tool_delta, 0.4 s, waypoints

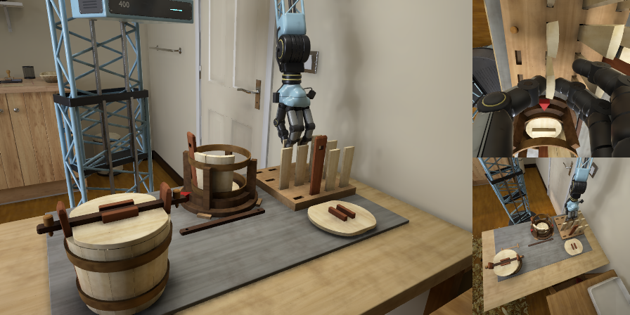R 180 300 1031, 3 100 -4, 49 -5 -87, 7, tips 0 -17 177, 30 37 178, 0 13 178, -30 36 178. Base. Camera 471, 1 34 94, 100 -3 0

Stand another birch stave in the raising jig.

R498503450500500500493t500508497i500500501m500489495r500501500 B500499500
